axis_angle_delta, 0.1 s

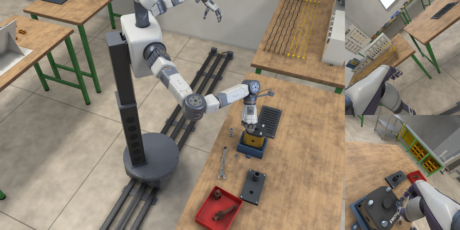R 432 -598 180, 1 0 -100, -36 -93 -1, 5, tips 15 32 124, 16 59 125, 7 45 63, -10 42 56, -22 42 51. L 646 425 216, 0 0 -100, -76 65 0, 96, tips 15 10 123, 21 -103 125, 4 -104 126, -13 -104 122, -29 -103 103. Base. Camera -216 -1457 1372, 19 66 -73, 95 -30 -3

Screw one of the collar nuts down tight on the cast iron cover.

right position: -0.1 0.1 0.0; rotation: -0.22 0.39 -0.89 1.1; gripper: 0.5; thumb: 0.1 -0.1 0.0; index: 0.0 0.2 0.0; middle: 0.0 0.0 0.0; ring: 0.0 0.0 0.0; little: 0.1 -0.1 0.1
left position: 0.0 0.0 0.1; rotation: -0.74 -0.68 0.04 0.1; thumb: 0.0 0.0 0.0; index: 0.0 0.0 0.0; middle: 0.0 0.0 0.0; ring: 0.0 0.0 0.0; little: 0.0 0.0 0.0
base: 0.0 0.0 0.0
